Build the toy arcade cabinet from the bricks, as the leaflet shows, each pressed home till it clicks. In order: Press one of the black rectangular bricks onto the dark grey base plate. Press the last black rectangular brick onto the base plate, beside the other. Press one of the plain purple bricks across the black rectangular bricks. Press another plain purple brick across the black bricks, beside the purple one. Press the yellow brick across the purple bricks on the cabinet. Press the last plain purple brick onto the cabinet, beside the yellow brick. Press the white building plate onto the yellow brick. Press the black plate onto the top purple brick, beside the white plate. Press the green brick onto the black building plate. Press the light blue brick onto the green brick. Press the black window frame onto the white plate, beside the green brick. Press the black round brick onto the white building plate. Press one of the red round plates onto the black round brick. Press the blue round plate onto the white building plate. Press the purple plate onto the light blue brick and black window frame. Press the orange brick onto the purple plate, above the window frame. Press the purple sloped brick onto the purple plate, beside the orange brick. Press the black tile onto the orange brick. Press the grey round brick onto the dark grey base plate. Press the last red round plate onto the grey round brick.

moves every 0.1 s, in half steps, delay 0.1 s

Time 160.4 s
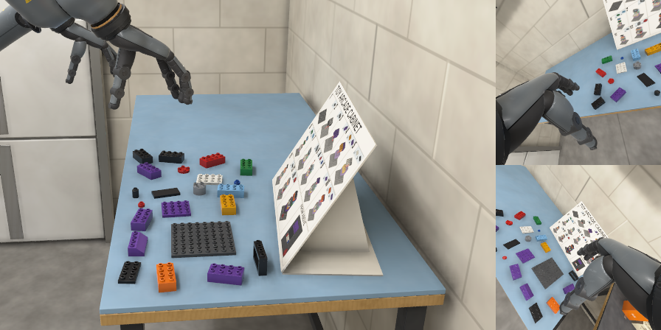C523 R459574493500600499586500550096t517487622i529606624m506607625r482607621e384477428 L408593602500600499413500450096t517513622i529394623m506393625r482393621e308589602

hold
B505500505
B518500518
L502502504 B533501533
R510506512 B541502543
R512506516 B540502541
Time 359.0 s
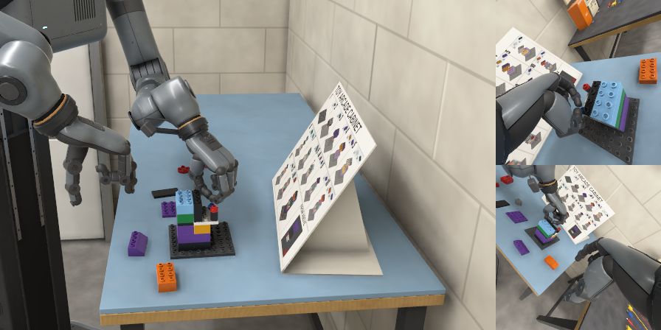C523 R452597455500600500591500541045t517504624i527588625m506544575r487540567e354507443 L486632514500600500417500556001t517467607i525442609m506456574r487460565e441595614

R595482545500510498500t500499499i500502499m500500501r500500501 L511458536500518500500
R596496553500510498500m500500501r500500501 L518458566500524500500
R592504563500510498500m500500502r500500502 L525462591500526500500
R586510574500510498500 L527466601500526502500
R574518580500512498500t500498500 L527468603502526502500
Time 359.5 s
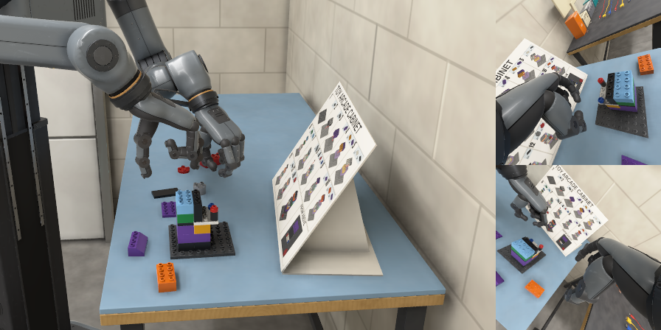C523 R477595470500600500595500532045t517504623i527589624m506544575r487540567e371539438 L490621530501600499429501571007t517470607i525437608m506456575r487460567e443590634

R558528584498512500500 L525472601502524500500e511452602
R545536591500510500500 L525474601500524500500e505444602
R525542595500510498500 L527476601500524502500
R503544598500512498500 L527478601502522502500
R485548598500510498500 L525478603502520500500
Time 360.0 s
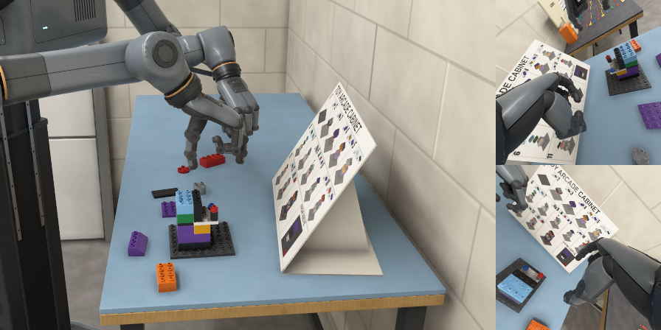C523 R490603494500600500598500522047t517503623i527589624m506544575r487540567e388560446 L498614559500600500447500585007t517470607i525437608m506456575r487460567e443574661

R473550595500510498500 L525480601500520500500
R462550589500510500500 L525482599500520502500
R454550585500508500500 L527486597502518502500
R450552581500508500500 L525488589502516502500e477442537
R448554577500508500500 L520492579500512502500
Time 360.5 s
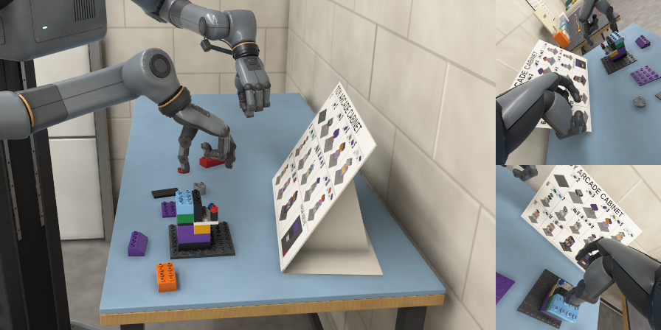C523 R481617519500600500599500512047t517503623i527589624m506544575r487540567e387576458 L505609587501600500464500593007t517470607i525437608m506456575r487460567e438553677

R446556574500506500500e479542543 L516494566500510500500
R446560570500506500500e477538541 L513496552500508500500
R454560559500506500500e477534541 L509498536502506502500
R461556549500506500500e479528539 L507500524
R471552535500506500500e483520530 L504502512
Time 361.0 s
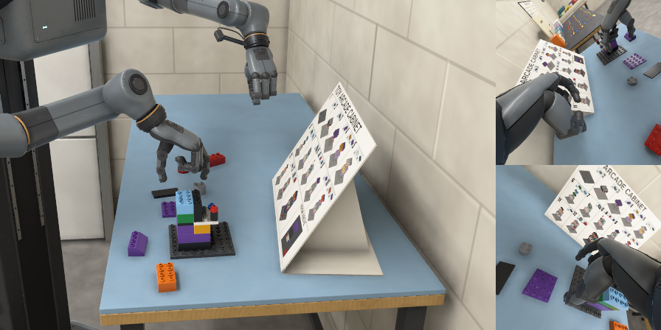C523 R467633538500600500600500506047t517503623i527589624m506544575r487540567e381586470 L509607601500600500471501596007t517470607i525437608m506456575r487460567e434549680

R481546525 L500502504500500500500
R490536514500502500500
R496526508
R498514504
hold
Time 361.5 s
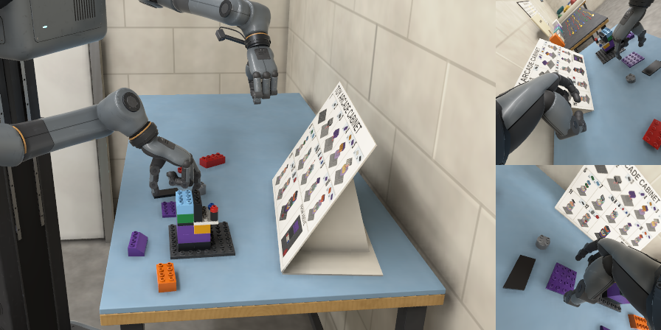C523 R463643543500600499600500503047t517503623i527589624m506544575r487540567e380589474 L509608602500600500471500596007t517470607i525437608m506456575r487460567e434549680

hold
hold
hold
R500514500508500502500
R500526500516498504500
R500532500518498503500
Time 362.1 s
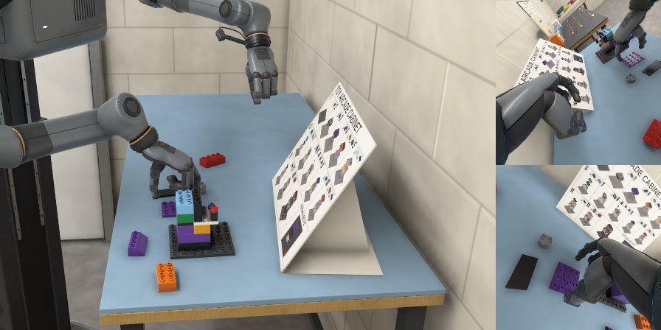C523 R463646544499600505600501504047t517503623i527589624m506544575r487540567e378589474 L509608603500600500471500596007t517470607i525437608m506456575r487460567e434549680

R500530498518500501500
R500526498520500501500
R500522498518500503500
R500516498
R500508500504500500500
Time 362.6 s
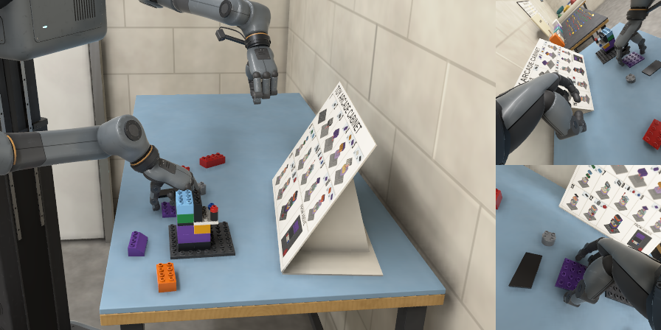C523 R463652544496598520600503504047t516502623i527589624m506544575r487540567e376588472 L509608602500600500471500596007t517470607i525437608m506456575r487460567e434549680

R498508500i500501500
hold
Rt501501500
hold
Rt501503498i500498496
R498512500t501506493i500495493
R500514500i500495493
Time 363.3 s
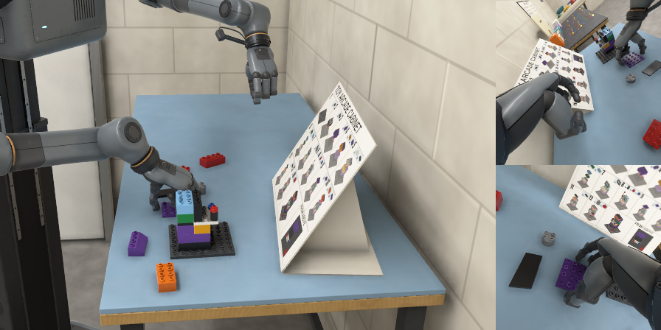C523 R463653544496598521600503504045t517504621i527586620m506544575r487540567e376588472 L509607602500600500471500596007t517470607i525437608m506456575r487460567e434549680

R502512500t500506493i500496493 L502500500
Rt500506493i500496493
Rt500504496
Rt500505502i500496502m500500499r500500499
Rm500500498r500500498
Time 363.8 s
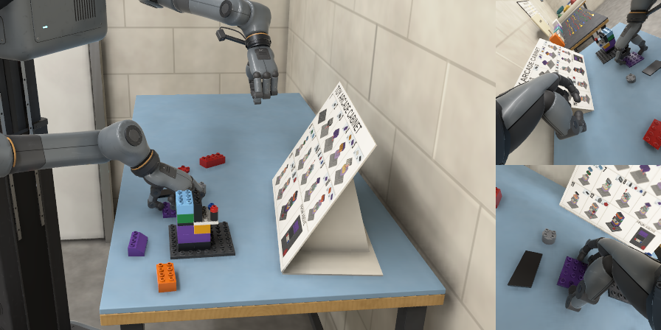C523 R463654544496598521600503504035t518511612i527581612m506544575r487540567e376588473 L509608602500600500471500596007t517470607i525437608m506456575r487460567e434549680

Rt500506499i500494499
Ri500495496m500500498r500500498
hold
hold
hold
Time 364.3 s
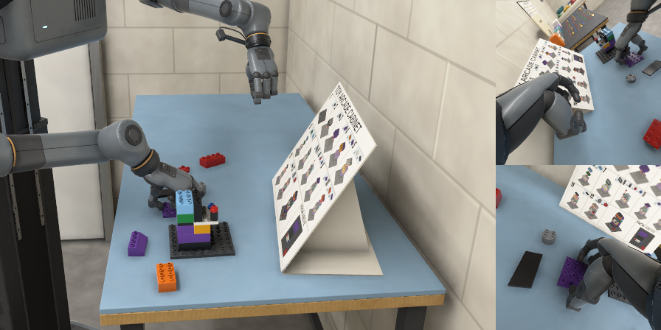C523 R463654544496598521600503504034t517512612i527581612m506544572r487540564e376588473 L509608602500600500471500596007t517470607i525437608m506456575r487460567e434549680

Rt500507499i499493499m500500499r500500499
hold
Rt500509499i499491498m500500498
hold
Rt500510499i499490498r500501499
Rt500511498i499489497m500500499
hold
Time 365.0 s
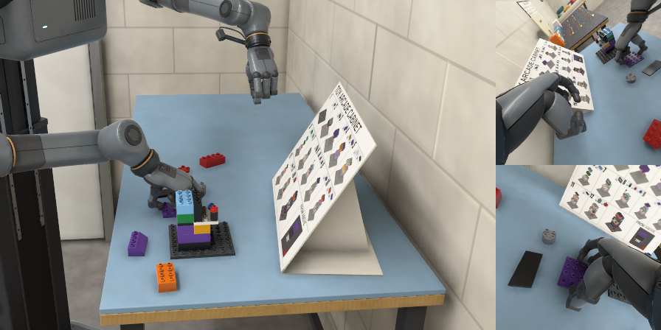C523 R463654544496598521600503504034t517512612i527581612m506544570r487541562e376588473 L509608602500600500471500596007t517470607i525437608m506456575r487460567e434549680

Rt501513498i499488497r500500499
Ri499487496m500500499
hold
R500496498t502515498i499485496r500500499
R500472494e506492486
R504444490t502516497i499484495m500500499e507484474
R509422472500502500500e509476464
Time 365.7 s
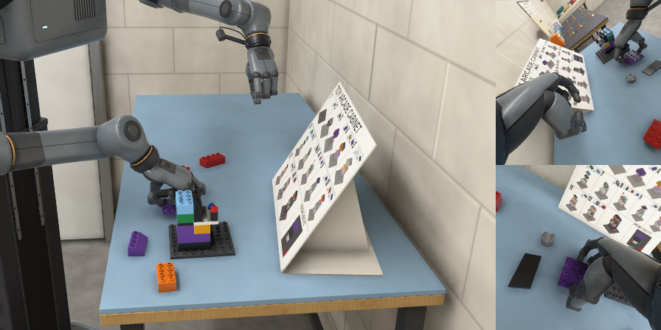C523 R463648543497598521600503504034t517512612i527581612m506544569r487541561e376586470 L509608602500600500471500596007t517470607i525437608m506456575r487460567e434549680

R517412454t502518497i499483495r500500499e509466454
R520416437500502502500e509458448
R524424427t502519496i498481494m500500499e508450446
R528432421500502500500e504446446
R530444419500502500500t503521495r500501499e503444452
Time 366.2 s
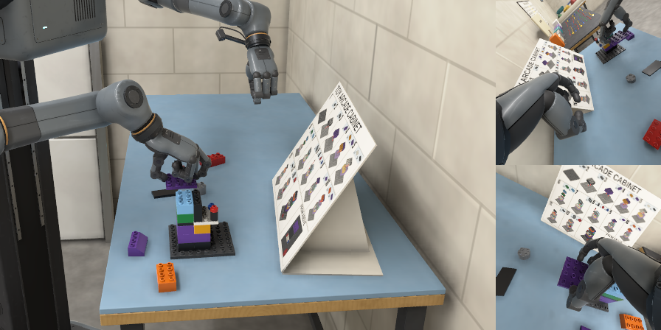C523 R469626525497598521600503502034t516512612i527581612m506544567r487541560e378574456 L509608602500600500471500596007t517470607i525437608m506456575r487460567e434549680

R528456421500502500500i498480493m500500499e501448458
R526472427498502500500e499454466
R522492439t503523495i498478493
R517506452500502500500
R509516470t503524494i498477492m500501499r500500499
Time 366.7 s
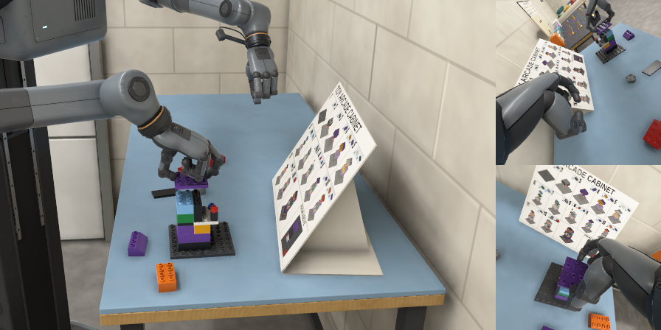C523 R476620507497598521600503500034t516512612i527581612m506544566r487542559e377564448 L509608602500600500471500596007t517470607i525437608m506456575r487460567e434549680

R504516486500502500500t504525494
R500512496t504526493i498476491
hold
Rt504527492i498475490m500500499r500500499
hold
Rt504528492i498473490
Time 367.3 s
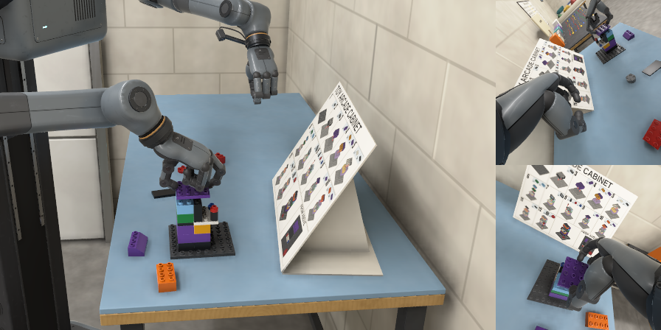C523 R476623505497598521600503499034t517512612i527581612m506545565r487542557e377564448 L509608602500600500471500596007t517470607i525437608m506456575r487460567e434549680

hold
Rt505530491i498472489m500500499r500501499
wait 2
R500504504500498500500
R500508506498496500500
R500510504
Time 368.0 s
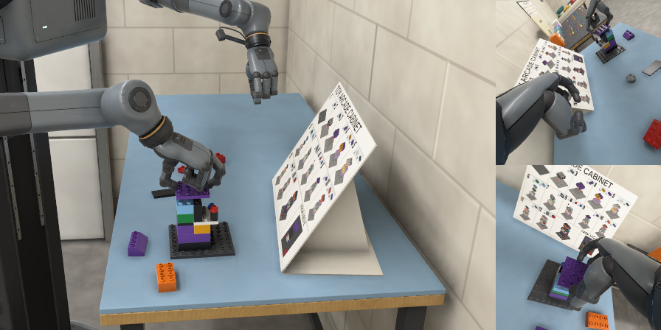C523 R476623506497598521600503500034t517512612i527581612m506545564r486543556e377565448 L509608602500600500471500596007t517470607i525437608m506456575r487460567e434549680

R500510502
R500510502
R500508500
R500506500
hold
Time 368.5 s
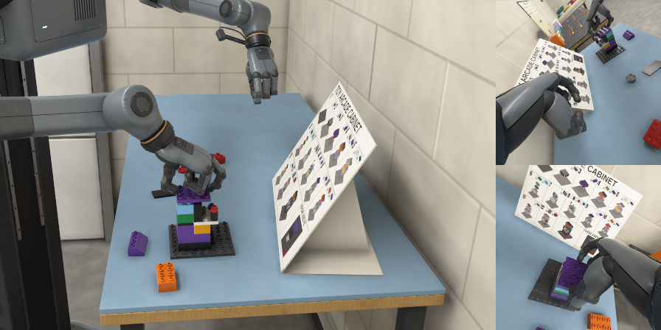C523 R476625506497598520600503501034t517512612i527581612m506545564r486543556e377566449 L509607602500600500471500596007t517470607i525437608m506456575r487460567e434549680

hold
R498504500
hold
R496504500
R494504500
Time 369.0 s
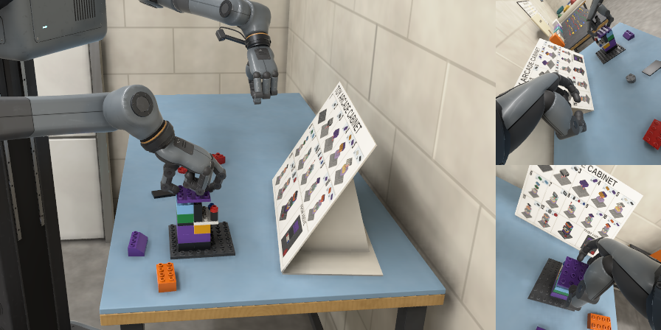C523 R476626506497598520600503501034t517512612i527581612m506545564r486543556e377566449 L509608602500600500471500596007t517470607i525437608m506456575r487460567e434549680

R496504498
R498504496
R500504494
hold
R502502498
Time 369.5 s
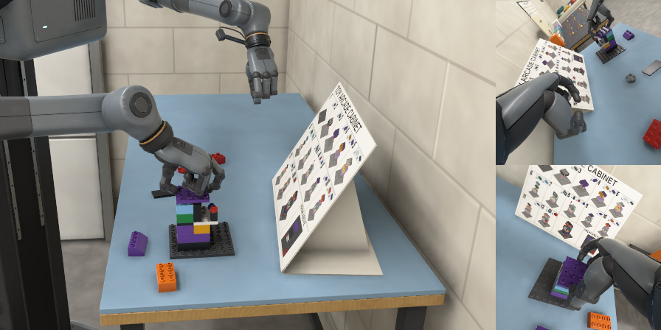C523 R476626506497598520600503501034t517512612i527581612m506545564r486543556e377565449 L509608603500600500471500596007t517470607i525437608m506456575r487460567e434549680

R504502500
R502502500 L500500498
R498504500
R498512500
R498520500
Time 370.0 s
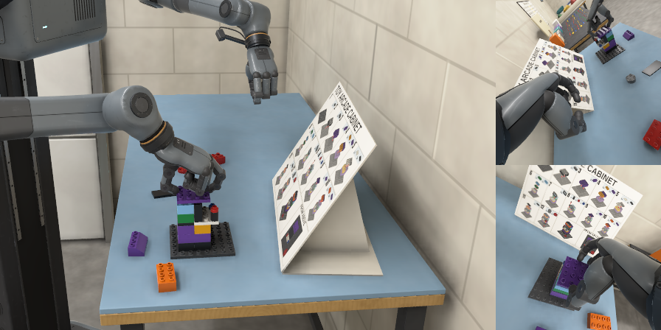C523 R476626506497598520600503501034t517512612i527581612m506545564r486543556e377566449 L509607602500600500471500596007t517470607i525437608m506456575r487460567e434549680

R498528500
R498536500500500502500t502530491i498472488
R498544500
R498548500
hold
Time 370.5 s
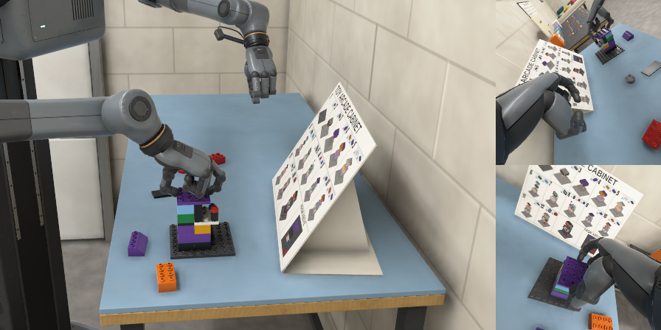C523 R476627506498598520600502501035t517512610i527582612m506545564r486543556e377567450 L508607602501600500471501596007t517470607i525437608m506456575r487460567e434549680

R498544498t502529493
hold
hold
hold
R498522498t501515499i499485497 L508502498
R498504498t500501500i500500501
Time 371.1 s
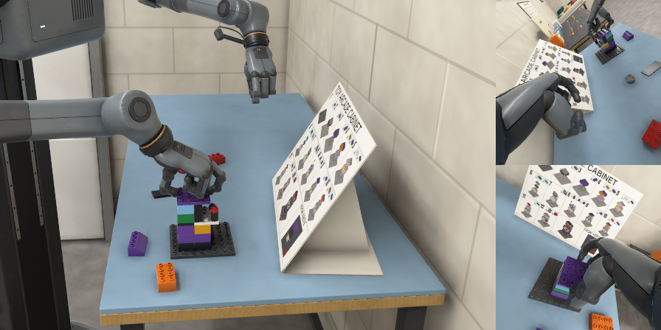C523 R476627506498598521600502501035t517512610i527582611m506545564r486543556e377567449 L508607603501600500471501596007t517470607i525437608m506456575r487460567e434549680

R498500500t500499501i500501502
Rt500498502i500502503
R496502498t500497504i500503504 L498498498
R496496498t500496504i500503504
R498474500498500500500t500494509i501509511m500499504r500499504
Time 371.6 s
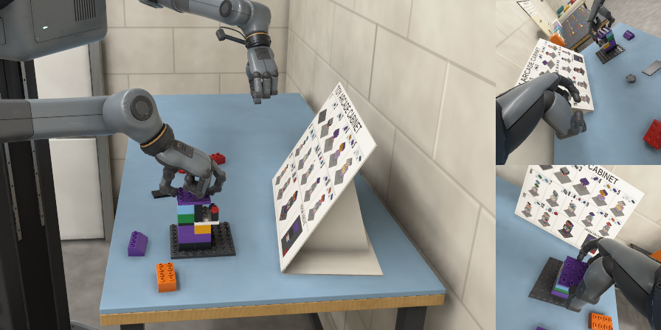C523 R476627506497598520600503501039t517509613i527584615m506545564r486543556e377566449 L509607602501600500471500596007t517470607i525437608m506456575r487460567e434549680

R502454498496496500500t500488509i501510510m500499507r500499505
R514452490494480500500i501509506m500499507r500499505
R525464479494462498500i500503501m500500506r500499505
R539488465494448498500m500500504r500499505
R547510453494442498500m500500503r500499504 L500500500
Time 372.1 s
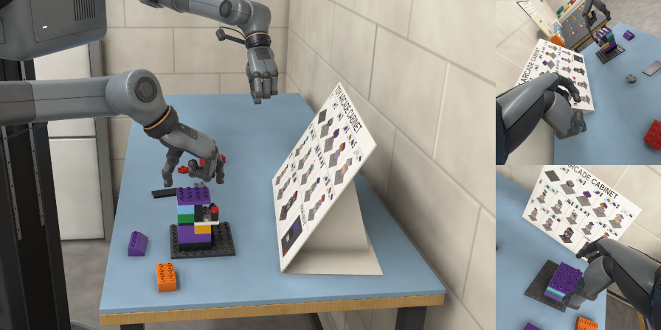C523 R479617502494599515598503521057t517497623i528597625m506543572r487541563e384555443 L509607602500600500471500596007t517470607i525437608m506456575r487460567e435549680

R545522447494442498500 L500500502
R534528445496442496500
R519530447496442494500
R501532450496440494500
R481536457498440496500
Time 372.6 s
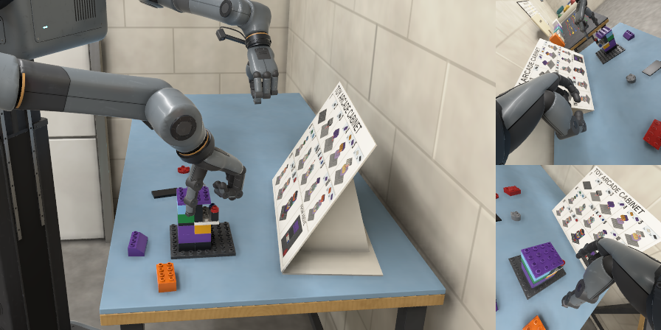C523 R488624488492600505572502569057t517496623i528596625m506543574r487540566e396547442 L509607602500600500471500596007t517470607i525437608m506456575r487460567e434549680

R467538461498440496500
R451540463498442494500
R443538468498444494500
R441534474498450494500
R449528479500456494500
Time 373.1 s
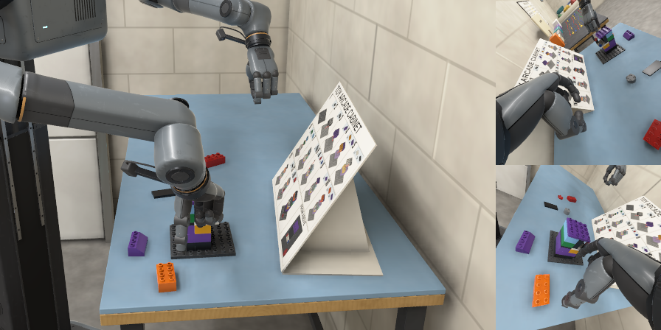C523 R476634477496600500526501597057t517496623i528596625m506543574r487540566e395551443 L509607602500600500471500596007t517470607i525437608m506456575r487460567e434549680

R460522485500464494500
R472518491500472496500
R484512494500480498500
R494506496500486500500
R498502498
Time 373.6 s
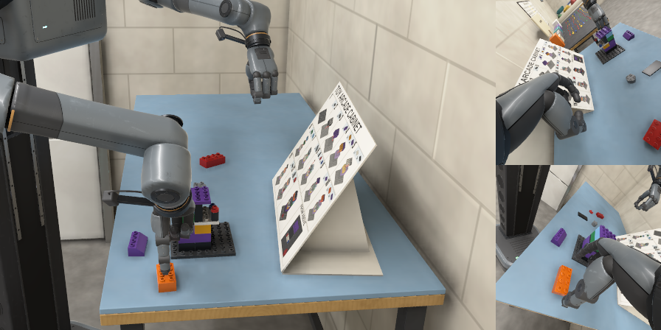C523 R468639474500600501498499600057t517496623i528596625m506543574r487540566e394552444 L509607602500600500471500596007t517470607i525437608m506456575r487460567e434549680

hold
hold
hold
hold
R500514500
R498530500
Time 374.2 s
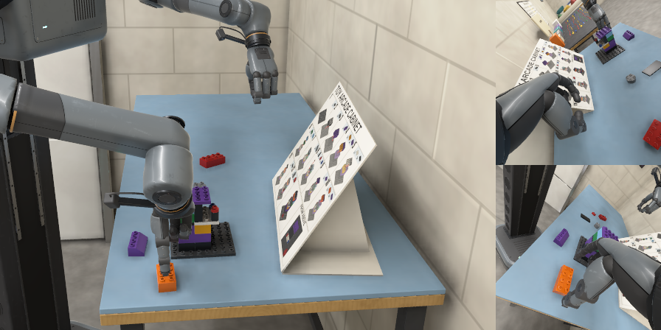C523 R468641474500600500497500600057t517496623i528596625m506543574r487540566e395553444 L509607602500600500471500596007t517470607i525437608m506456575r487460567e434549680

R498536500498500500500
R500534498e510510508
R498530500
R500522500
R500516500
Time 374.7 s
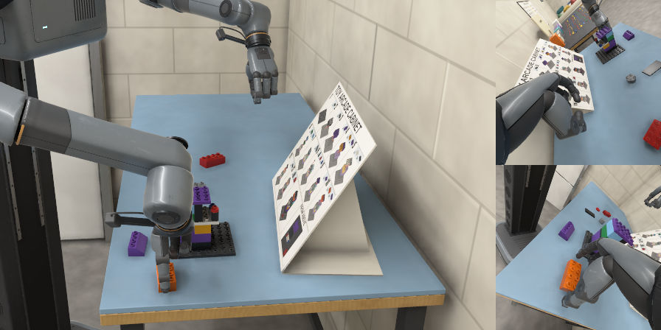C523 R468649474500600499497501600057t517496623i528596625m506543574r487540566e397556447 L509607602500600500471500596007t517470607i525437608m506456575r487460567e434549680

R500510500
hold
hold
hold
R498504500t500507500i500496500
R500506500
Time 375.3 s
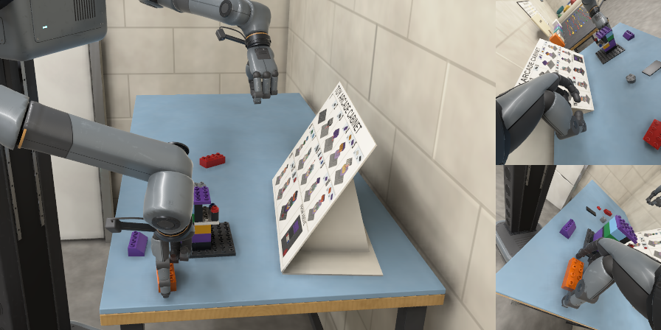C523 R468651474500600499497501600055t517498623i528595625m506543574r487540566e397557447 L509607602500600500471500596007t517470607i525437608m506456575r487460567e434549680

R500504500t500506498i500496500
R500502500t500506494i500496499
Rt500505493i500496497
Rt500504493i500495494
Rt500504493i500495493
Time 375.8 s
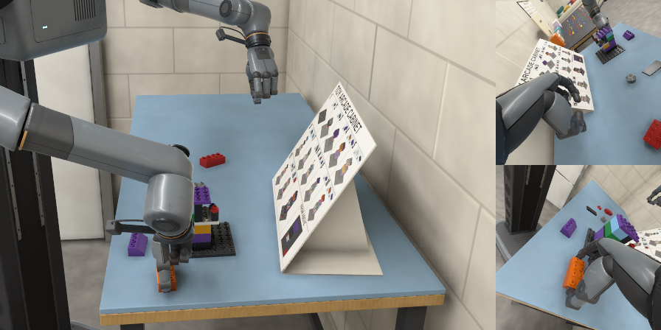C523 R468652474500600499497501600040t517509616i527587622m506543574r487540566e397558447 L509607602500600500471500596007t517470607i525437608m506456575r487460567e434549680

Rt500505493i500495493
Rt500506501i499494502
Rt501516502i499480501m500500498r500500498
Rt502527499i497467496m500500497r500500497
Rt503531494i497464491m500500497
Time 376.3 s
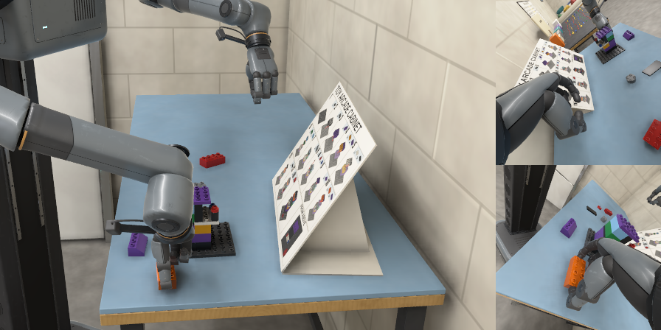C523 R468652474500600499497501600036t516511615i527584621m506544573r487541565e397558447 L509607602500600500471500596007t517470607i525437608m506456575r487460567e434549680

Rt504532491i497466489m500500497r500500497
Ri497466489m500500497r500500497
Rt506531491m500500497
Rt507530492m500500497r500500497
hold
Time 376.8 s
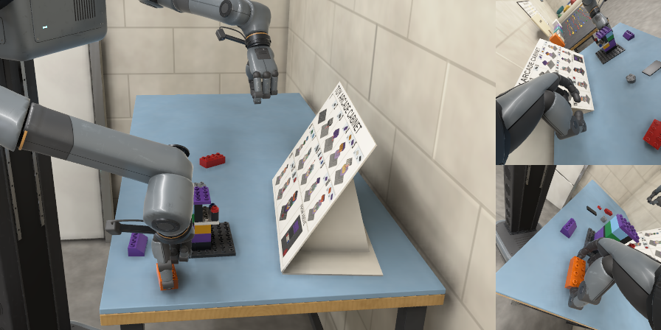C523 R468652474500600499497501600035t514513615i527585621m506544568r487541561e397558447 L509607602500600500471500596007t517470607i525437608m506456575r487460567e434549680

Rm500500497r500501497
R500496500
R500474500
R500448500m500501498r500501499
R500424502
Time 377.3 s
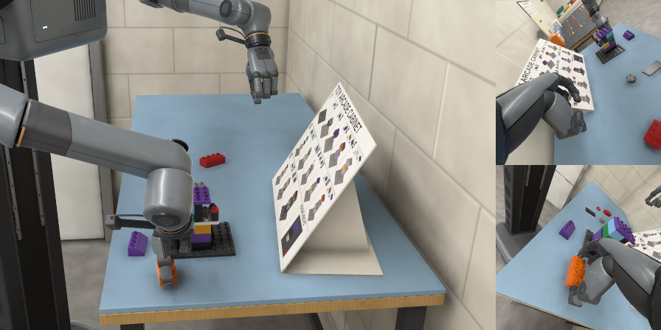C523 R468646474500600499497501600034t515515617i527587620m506544565r487542557e396555445 L509607602500600500471500596007t517470607i525437608m506456575r487460567e434549680

R500408506e483450474
R507406522500502502500
R515414538500504502500 L500500500
R522424555502506500500
R526436569502506500500t507528490r500501499
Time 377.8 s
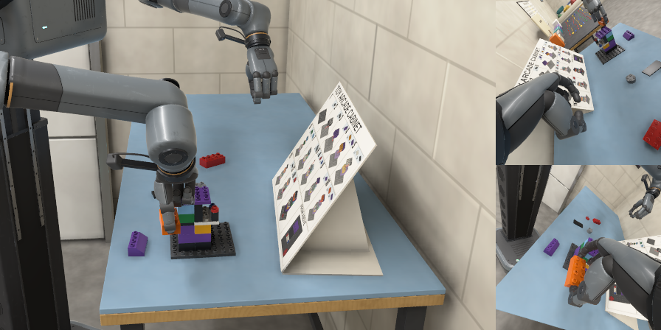C523 R471622482500600499500501600034t515515616i527587620m506545564r487542557e393544441 L509607602500600500471500596007t517470607i525437608m506456575r487460567e434549680

R530452577500506502500
R530466579500506502500e538500511
R528484573500506500500e538504513
R526498565e534512515
R517512550502504500500e526516515
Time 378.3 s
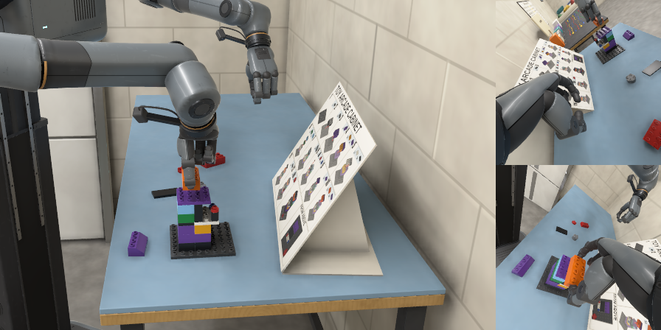C523 R479614502499600499504501600034t517515616i527587620m506545564r486543556e403545444 L509607602500600500471500596007t517470607i525437608m506456575r487460567e434549680

R513522534502504500500
R507522518
R502518508
R500510502t506527492i497461489
hold
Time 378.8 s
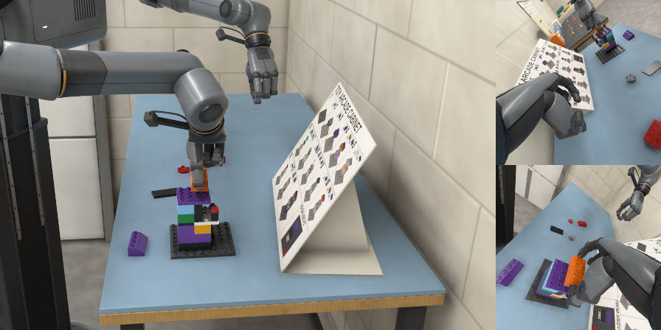C523 R481619507499600500506501600035t517515615i527587620m506545564r486543556e406548446 L509607602500600500471500596007t517470607i525437608m506456575r487460567e434549680

R500500500
hold
hold
hold
Rt504528490i497462489
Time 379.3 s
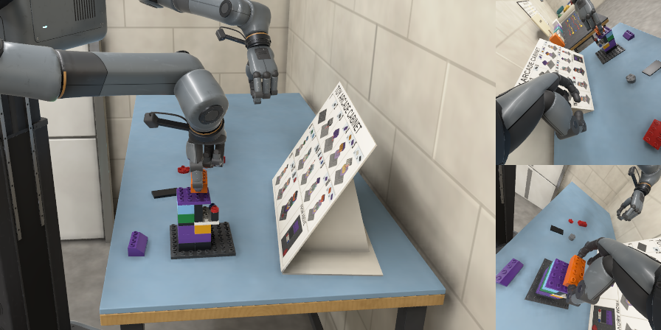C523 R481619507499600500506500600035t518515617i527587621m506545564r486543556e406548446 L509607602500600500471500596007t517470607i525437608m506456575r487460567e434549680

hold
hold
R502500498500498500500
R504502496500494498500
R504506494500494498500
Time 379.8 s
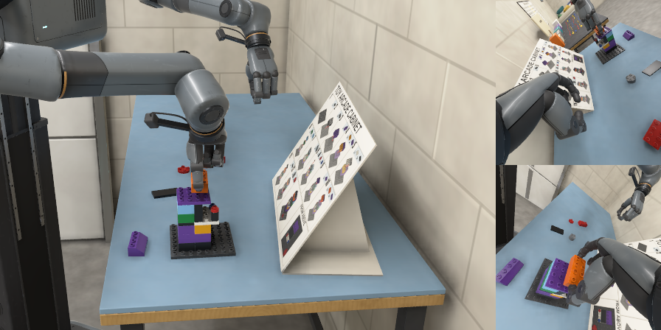C523 R481619507500600500504500600034t518515616i527587621m506545564r486543556e406549447 L509607602500600500471500596007t517470607i525437608m506456575r487460567e434549680

R506510492500496500500
R504508496
R502506500
R500508500
R498510500
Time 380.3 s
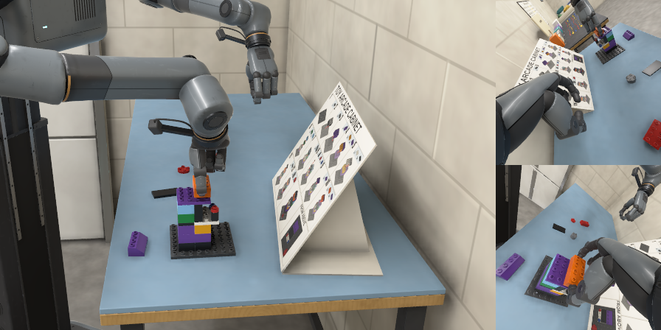C523 R482622506500600500502500600035t518515616i527587621m506545564r486543556e407550447 L509607602500600500471500596007t517470607i525437608m506456575r487460567e434549680

hold
R500502500
hold
hold
hold
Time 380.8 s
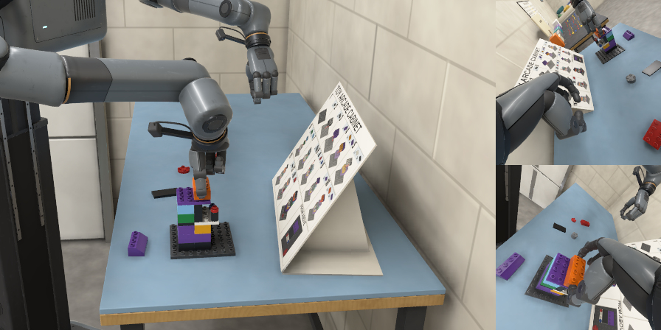C523 R482623506500600500502500600035t518515615i527587621m506545564r486543556e407550448 L509607602500600500471500596007t517470607i525437608m506456575r487460567e434549680

R500502500
R500504502
R498504500
hold
R498504498
R500504496
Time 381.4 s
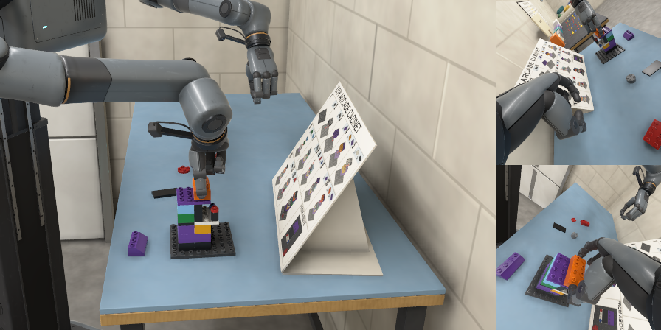C523 R482623506500600500502500600035t517515615i527587621m506545564r486543556e407550448 L509607602500600500471500596007t517470607i525437608m506456575r487460567e434549680

R502504498
hold
hold
R500504500
R500510500
R500518500498500500500
